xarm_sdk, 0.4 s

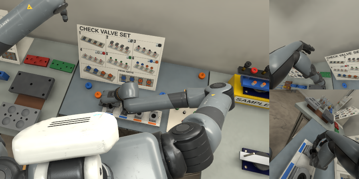R 412 -28 35, -1 0 -100, 42 91 0, 6, tips 17 29 108, 25 59 109, 6 45 63, -14 43 56. L 624 47 506, 0 0 -100, -100 0 0, 96, tips 17 13 122, 29 -106 123, 6 -107 125, -18 -107 121. Camera 24 -73 1032, 41 -9 -91, -21 -98 0
right.set_servo_cartesian([412.2, -28.4, 35.3, -179.8, -0.2, 155.2])
right.set_gripper_position(53)
right.move_thumb(16.8, 29.3, 107.5)
right.move_index(25.0, 58.6, 109.2)
right.move_middle(5.6, 45.0, 63.2)
right.move_ring(-13.6, 43.4, 56.1)
left.set_servo_cartesian([624.5, 47.1, 506.1, 180.0, 0.0, -90.0])
left.set_gripper_position(850)
left.move_thumb(16.9, 12.6, 122.0)
left.move_index(29.1, -106.0, 123.5)
left.move_middle(5.6, -106.9, 124.6)
left.move_ring(-18.0, -107.0, 121.0)

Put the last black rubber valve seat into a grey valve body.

right.set_servo_cartesian([412.3, -28.5, 33.1, -179.9, -0.2, 155.2])
right.set_gripper_position(0)
right.move_thumb(17.8, 30.8, 107.0)
right.move_index(25.0, 56.7, 108.2)
right.move_middle(5.6, 45.1, 63.2)
right.move_ring(-13.4, 43.5, 56.1)
left.set_servo_cartesian([624.5, 47.4, 506.1, 180.0, 0.0, -90.0])
